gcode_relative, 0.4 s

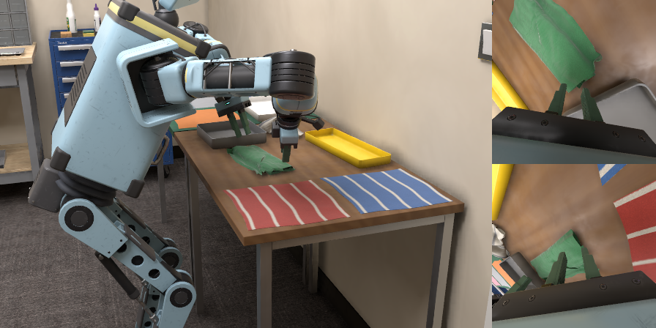R 432 -128 844, 9 43 -90, -24 -87 -44, 29. L 380 126 843, 25 -32 -92, -60 69 -40, 29. Base. Camera -146 -1612 1381, 28 90 -34, 95 -30 -1

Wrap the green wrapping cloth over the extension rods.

T1 G91 G1 X2.0 Y-4.9 Z-8.5 A6.7 B-1.3 C13.1 S28.8
T2 G91 G1 X-0.3 Y1.8 Z-5.7 A-4.4 B-4.1 C-13.3 S28.8
